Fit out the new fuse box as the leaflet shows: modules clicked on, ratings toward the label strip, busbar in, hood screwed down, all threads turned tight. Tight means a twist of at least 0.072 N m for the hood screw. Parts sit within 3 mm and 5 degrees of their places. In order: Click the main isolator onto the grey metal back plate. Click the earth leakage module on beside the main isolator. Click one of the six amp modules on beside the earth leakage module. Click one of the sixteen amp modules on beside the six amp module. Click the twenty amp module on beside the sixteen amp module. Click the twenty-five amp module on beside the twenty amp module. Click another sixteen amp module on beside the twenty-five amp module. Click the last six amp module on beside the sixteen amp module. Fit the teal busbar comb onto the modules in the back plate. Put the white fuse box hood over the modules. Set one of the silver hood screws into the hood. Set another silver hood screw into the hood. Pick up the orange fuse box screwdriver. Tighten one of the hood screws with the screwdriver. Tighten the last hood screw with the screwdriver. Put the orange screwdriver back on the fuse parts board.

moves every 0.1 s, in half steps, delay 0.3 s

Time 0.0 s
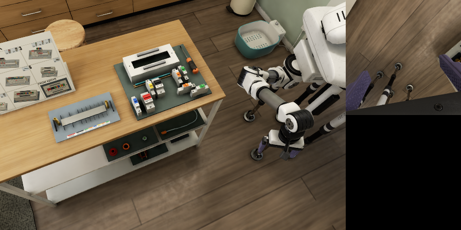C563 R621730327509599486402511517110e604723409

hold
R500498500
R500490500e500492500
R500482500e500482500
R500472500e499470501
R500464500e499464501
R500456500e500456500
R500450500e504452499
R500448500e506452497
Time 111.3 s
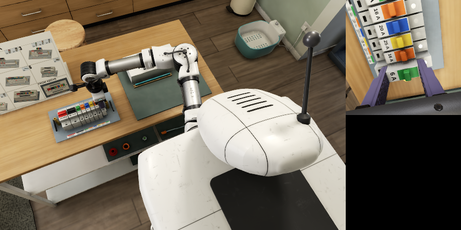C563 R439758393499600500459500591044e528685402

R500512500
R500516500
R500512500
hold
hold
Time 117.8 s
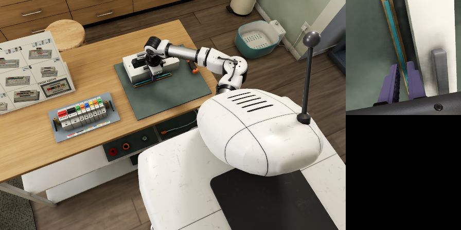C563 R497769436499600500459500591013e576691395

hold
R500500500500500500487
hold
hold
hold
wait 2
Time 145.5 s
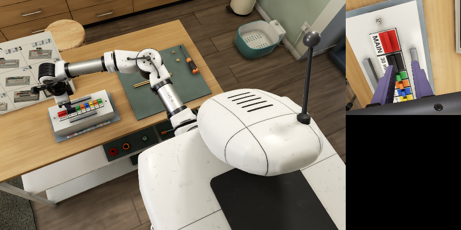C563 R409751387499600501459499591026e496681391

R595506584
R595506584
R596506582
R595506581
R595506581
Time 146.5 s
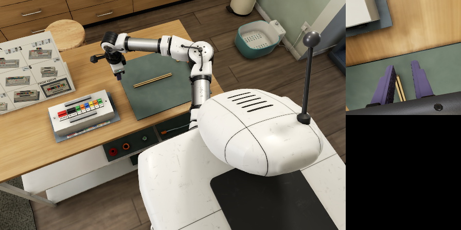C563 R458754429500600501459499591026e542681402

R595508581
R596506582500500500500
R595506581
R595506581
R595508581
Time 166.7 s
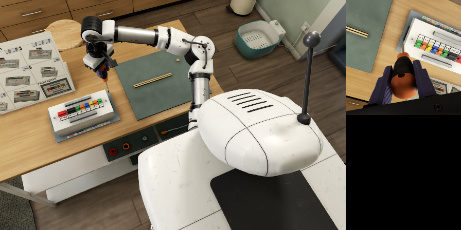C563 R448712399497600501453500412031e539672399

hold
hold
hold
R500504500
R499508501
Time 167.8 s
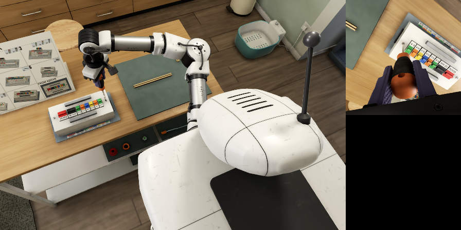C563 R446719395497600501466500406031e536676401

R494506500500626500500
R494506500500626500500
R494506500500626500500
R493506501500624500500
R494504503500624500500e489494497
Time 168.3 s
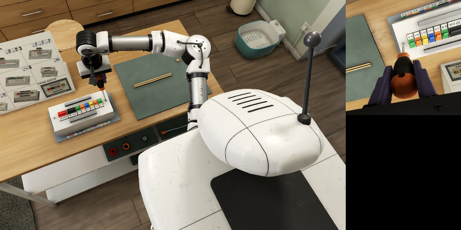C563 R445719394499600502403499475031e535670399

R496504504500624500500
R497504506500626500500e494500500
R497504506500626500500e494506503
R499504504500624500500
R500506506500624500500e500502500
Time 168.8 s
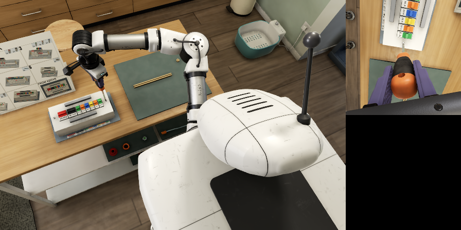C563 R443719395501600502434499575031e533665397

R501506504500624500500e503508503
R503506506500626500500
R504506504500626500500e508506503
R506506503500624500500e508506503
R504506501500624500500e508506503
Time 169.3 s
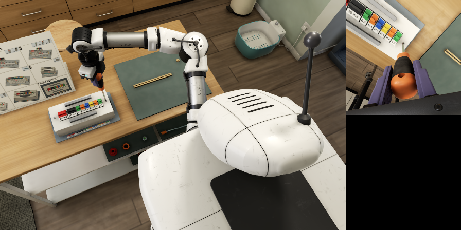C563 R443719396502600499538500593031e532665397

R504506501500626500500e510504502
R506506500500626500500e511500500
R507506499500624500500e513510504
R506506497500624500500
R504506496499616499500
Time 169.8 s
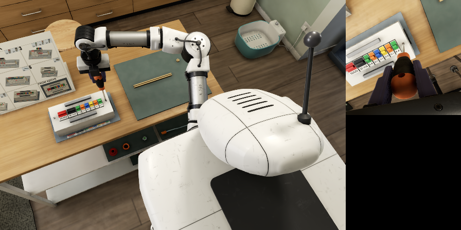C563 R444719397500600498600500508031e534665397

R501506499499576499500
R501506499500532500500
hold
hold
R499498501499492499500
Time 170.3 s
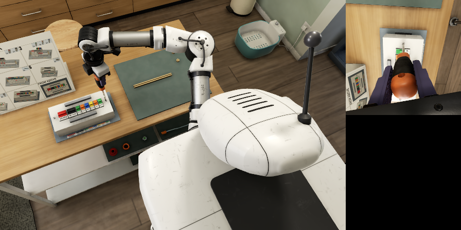C563 R446719396498600498563500422031e537662396

R499492501499476499500
R497488503500438500500
R497490503500404500500
R494496503500384500500e487538512
R494500503500380500500
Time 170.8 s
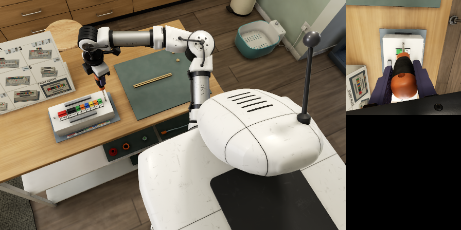C563 R445719397498600498566499424031e537662396

R494502500500380500500
R496500499500380500500
R496500499500380500500
R494500497499380501500
R496500496499380501500
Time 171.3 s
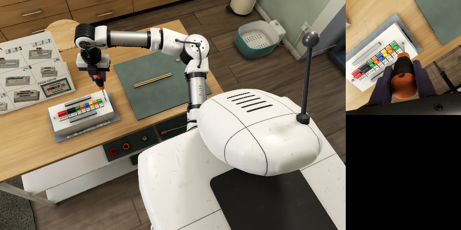C563 R444718397501600498599500512031e534670399

R497500494500378500500e494500500
R499500496500378500500
R499500496500380500500
R500500494500380500500e500512503
R503500494500380500500e509486497
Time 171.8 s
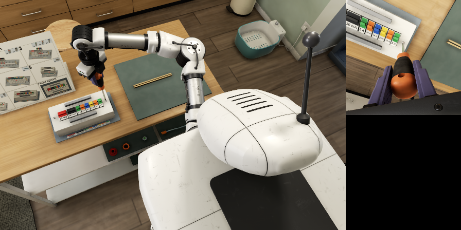C563 R443718396502600499537500593031e531674400

R504500496500380500500
R504500496500380500500
R503500497500378500500e507516504
R504500499499378499500e513492499
R506500500499380499500
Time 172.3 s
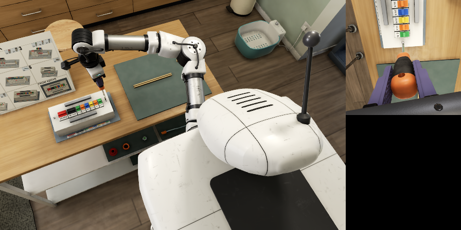C563 R444718395501600503436499577031e532674400

R507500499500380500500
R506500500500380500500
R506500503500386500500e511498500
R503506503500426500500e510482496
R500510500500480500500
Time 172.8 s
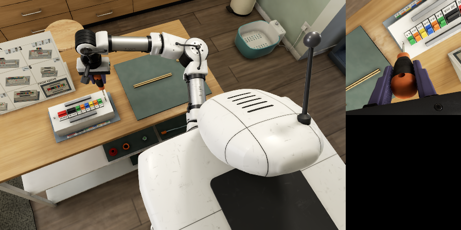C563 R445718395498600503402499480031e534676401

R497510497500544500500
R496506499500592500500
R494504500500618500500
R494504500500624500500
R493504501501624499500e490486496
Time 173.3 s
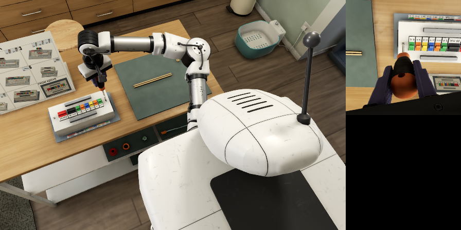C563 R445719395497600502418499442031e536675400

R494504503501622499500
R496504504500624500500
R497504506501624501500
R497504506503624500500
R497504506501624499500e494494497
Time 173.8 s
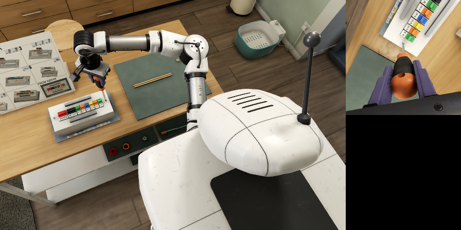C563 R444719395501600502410499543031e533669399

R498504507501624499500e499504501
R501504507501622501500
R503504506501622501500e504502501
R503504506501624499500
R503504506501624499500e504496499
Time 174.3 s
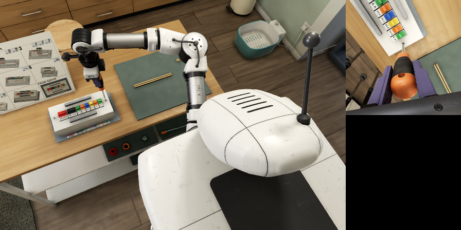C563 R443719396502600500498500600031e532666397

R504504504500624500500e508508503
R506504503501624499500
R506504503500624500500e511498500
R506504500500622500500e511512506
R504504499501622499500e511514506
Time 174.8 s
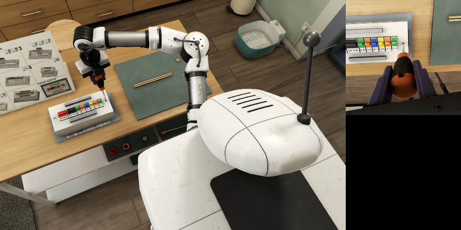C563 R444719397501600498588500548031e534665397

R504504499501624499500
R504504499500616500500e511500500
R504504499500574500500
R500504500500530500500
R500504500
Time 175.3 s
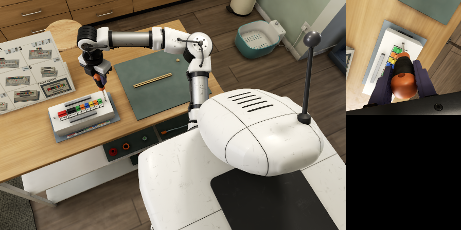C563 R445719397499600498583500444031e536665397

hold
R500504500500498500500
R500498500500490500500
R499492501500476500500
R497490503500440500500e490520507
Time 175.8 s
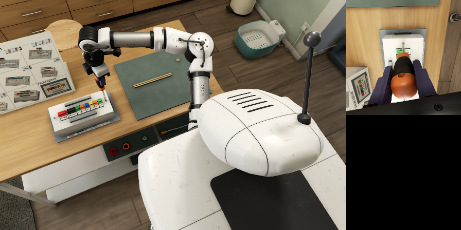C563 R446719396498600498559500420031e537665397

R496492501500402500500
R496496501500382500500
R496498501500380500500
R494500500500380500500
R494500500500380500500
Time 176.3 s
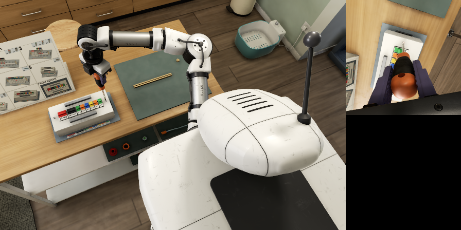C563 R445718397499600497586500450031e536669399

R496500499500380500500
R494500497500380500500e492502500
R496500496501380501500
R499500496500380500500
R499500496499378501500e500502500
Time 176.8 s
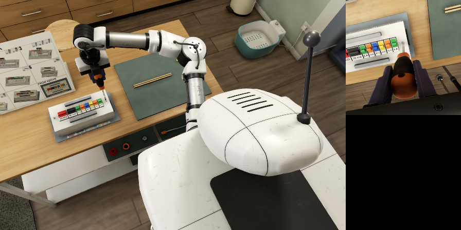C563 R444718397502600498586500552031e532675400

R499500496499378501500e503488497
R501500496500380500500
R503500494500380500500
R503500494500380500500e504504501
R503500497500380500500e509488497
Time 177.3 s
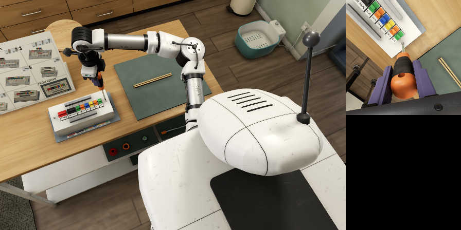C563 R443718396502600501495499600031e531674400

R504498496500378500500
R506500497500378500500
R506500500500380500500
R506500503500380500500e510492499
R504500501501380499500
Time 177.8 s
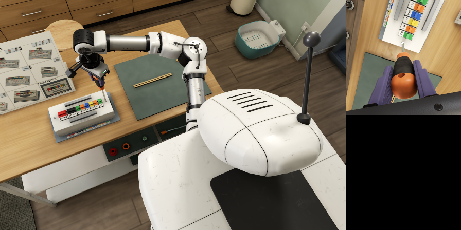C563 R444718395500600503410498543031e533675400

R506500500501388499500
R503508500500426500500
R501512501500478500500
R499510499500544500500
R496506499500594500500
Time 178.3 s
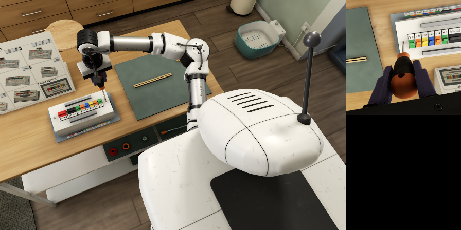C563 R445718395497600502418499442031e535677401

R494504500500618500500
R493504501500624500500
R493504501500624500500
R494504503500624500500
R496504504500624500500e493484496
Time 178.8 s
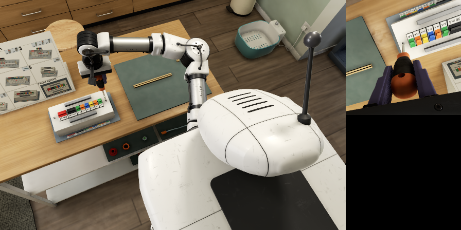C563 R445719395498600502402499479031e535675400

R496504504500624500500
R496504504501624499500
R497504506503626500500
R500504506503626500500
R500504506501624501500e503486494
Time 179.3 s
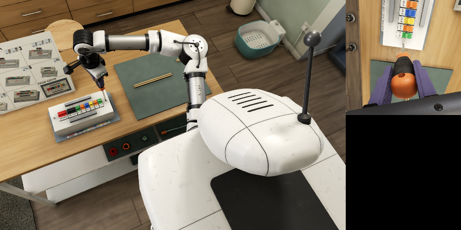C563 R444719395501600501436500577031e533669399

R501504507500624500500e501506501
R501504507501624499500
R503504506501624499500e506506503
R504504504501626499500e508506503
R506504503501626499500
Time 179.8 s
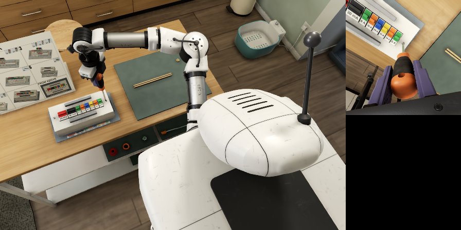C563 R444719396502600499540500592031e533665397

R506504503500624500500e513504502
R506504500501624499500
R506504500501624499500e511500500
R506504497501624499500e513510504
R504504499501616499500e508514506
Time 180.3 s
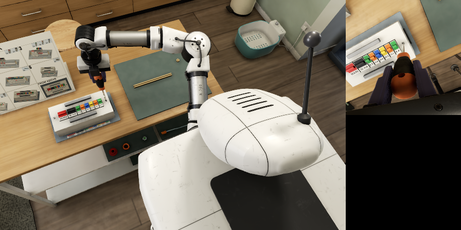C563 R445719397500600497600500507031e535665397

R503504500500576500500
R501504501500532500500
hold
hold
R500498500501492499500
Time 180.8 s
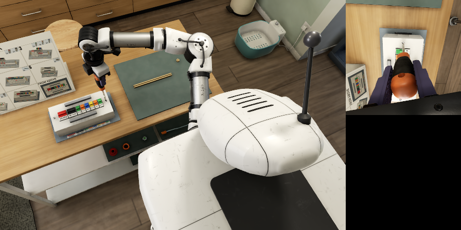C563 R446719397498600498562500422031e537666398

R499492501501476499500
R497488500501440499500
R496490501500404500500
R496496501500384500500
R494500503500380500500
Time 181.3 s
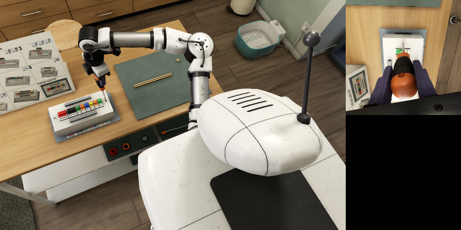C563 R446719397498600498565500424031e537666398

R494500500500378500500
R496500499500378500500e486532508
R496500499500380500500
R496502499500380500500e490508501
R497500497500380500500e494490497
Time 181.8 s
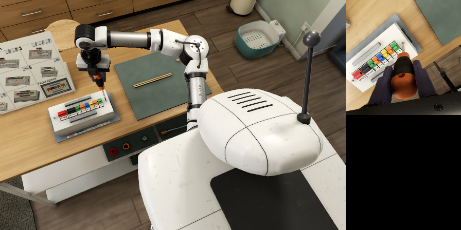C563 R444718397501600498599500511031e534672399

R499500496499380501500
R497500494499380501500
R499500496500378500500e500492497
R501500496500378500500
R503498494500380500500
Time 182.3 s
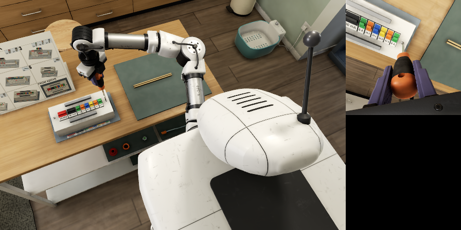C563 R444718396502600500537499593031e532675400

R503500494500380500500e504514504
R503502497500380500500e510490499
R504500499500380500500
R506498497500380500500
R504500499500378500500
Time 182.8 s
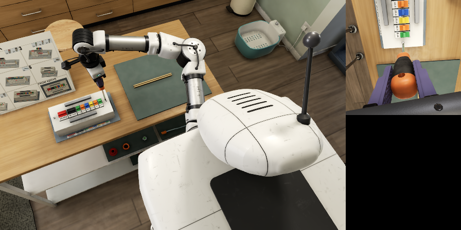C563 R444718395501600502436499577031e532676400

R504500501499378499500e510494499
R506500503501380499500
R506500503500388500500
R503506500500426500500
R500512500500478500500
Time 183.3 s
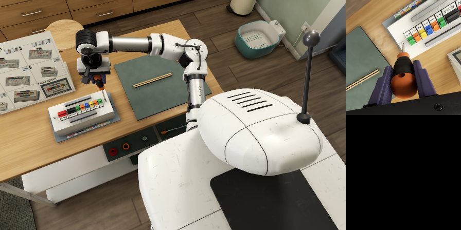C563 R445718395498600502402499479031e534677401

R499510499500544500500
R496506499500594500500
R496504499500618500500
R494504500501622499500
R494504500500622500500
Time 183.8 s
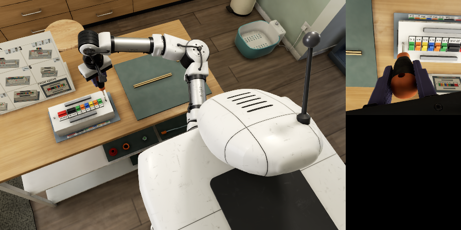C563 R445719395497600502418499442031e536678401

R494504503500624500500
R496504504500624500500e494480494
R496504504500624500500
R496504504501624499500
R497504506501624499500
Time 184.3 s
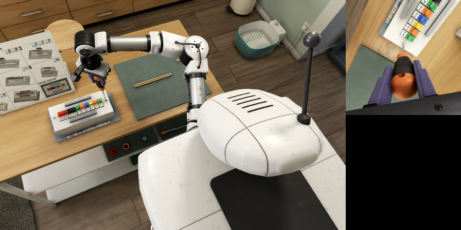C563 R444719395500600502410499543031e534671399

R500504506503624500500
R500504506503624500500e503494497
R501504507503624500500e503508503
R501504507500622500500
R503504506500622500500e508506503
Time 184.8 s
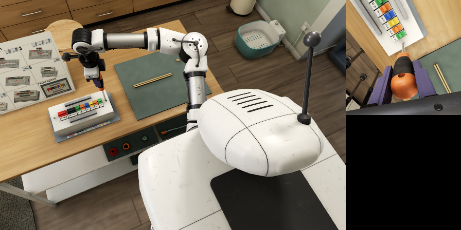C563 R443720396502600500498500600031e532665397

R504504504503624500500
R504504501501624499500e510502502
R506504503500624500500e511508503
R504504501501624499500
R506504500500624500500e511492497
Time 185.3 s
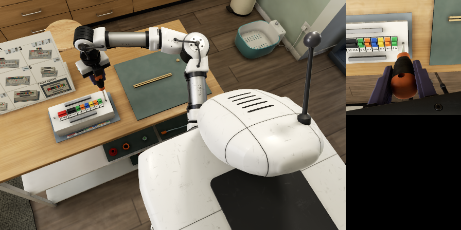C563 R444720397501600498588500548031e534665397

R504504499501622499500e511512506
R504504499501614499500
R503504500500574500500e506500500
R501504499500530500500
R500504500501506499500
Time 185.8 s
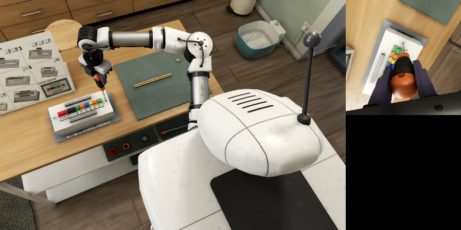C563 R445720397498600498583500444031e537666398

hold
hold
R500498500500490500500
R499492501500476500500
R499490501500440500500
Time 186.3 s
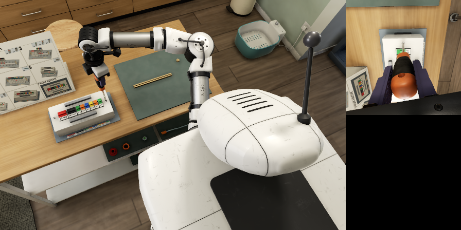C563 R445720396498600498560500420031e537665397

R496490501500404500500
R496496501500384500500
R494500503500380500500
R494500500500378500500
R496500499500378500500e486532508
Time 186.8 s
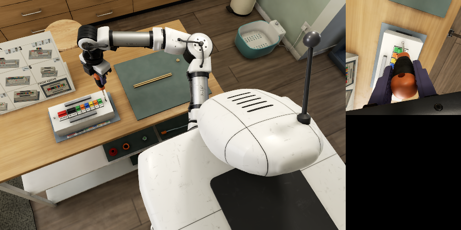C563 R445718397499600497586500449031e536668398

R496500499501380501500
R496502499500380500500e491516503
R497500497500380500500e494492497
R499498496500380500500
R499498496499380501500
